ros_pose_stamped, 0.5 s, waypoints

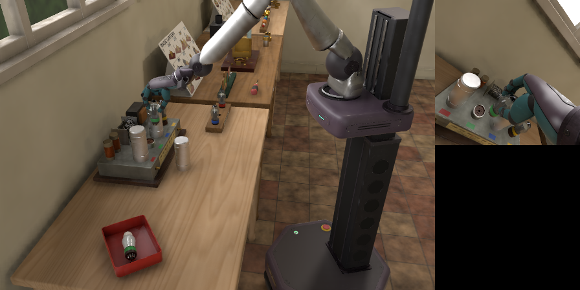R 684 -132 1029, 29 -16 -94, 89 -33 33, 26, tips 16 24 124, 25 63 125, 8 67 125, -10 43 56, -22 42 51. Base. Camera 678 1141 1641, -14 -84 -53, -98 18 -2
pose: {position: {x: 0.6840, y: -0.1323, z: 1.0289}, orientation: {x: 0.812, y: 0.559, z: 0.074, w: 0.152}}
gripper: {position: 0.0261}
thumb: {thumb_x: 0.0157, thumb_y: 0.0241, thumb_z: 0.1243}
index: {index_x: 0.0252, index_y: 0.0629, index_z: 0.1247}
middle: {middle_x: 0.0082, middle_y: 0.0675, middle_z: 0.1254}
ring: {ring_x: -0.0100, ring_y: 0.0430, ring_z: 0.0559}
little: {little_x: -0.0218, little_y: 0.0416, little_z: 0.0511}
base: {forward: 0.0000, left: 0.0000, turn_left: 0.000}

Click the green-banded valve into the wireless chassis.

pose: {position: {x: 0.7176, y: -0.1271, z: 0.9902}, orientation: {x: 0.812, y: 0.559, z: 0.075, w: 0.154}}
gripper: {position: 0.0116}
thumb: {thumb_x: 0.0205, thumb_y: 0.0641, thumb_z: 0.1073}
index: {index_x: 0.0213, index_y: 0.0454, index_z: 0.1179}
middle: {middle_x: 0.0057, middle_y: 0.0457, middle_z: 0.1155}
ring: {ring_x: -0.0101, ring_y: 0.0433, ring_z: 0.0557}
little: {little_x: -0.0214, little_y: 0.0416, little_z: 0.0511}
base: {forward: -0.0002, left: -0.0001, turn_left: 0.000}
